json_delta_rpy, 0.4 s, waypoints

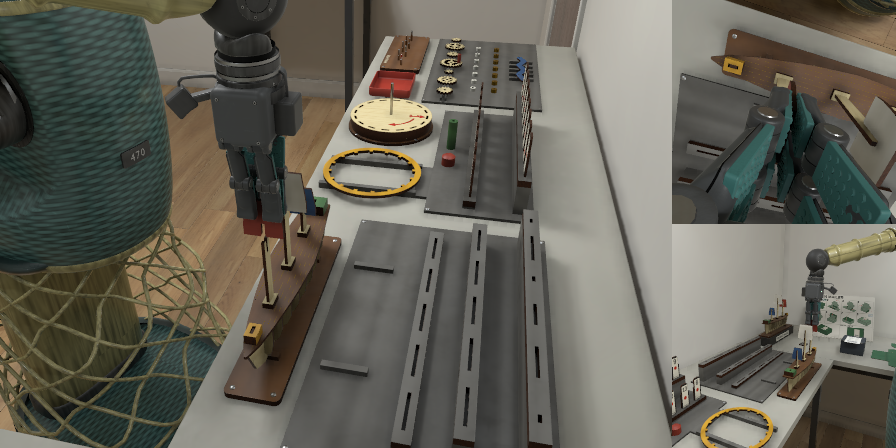R 578 -151 218, 0 1 -100, -31 95 1, 3. Base. Camera 960 -615 591, -43 71 -56, 86 52 -1

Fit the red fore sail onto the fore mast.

{"arm": {"position": {"x": 0.0, "y": -0.4, "z": -9.2}, "rotation": {"roll": 0.1, "pitch": 0.2, "yaw": 0.0}, "grip": 0.00}, "base": {"forward": -0.2, "left": 0.0, "turn_left": 0.0}}
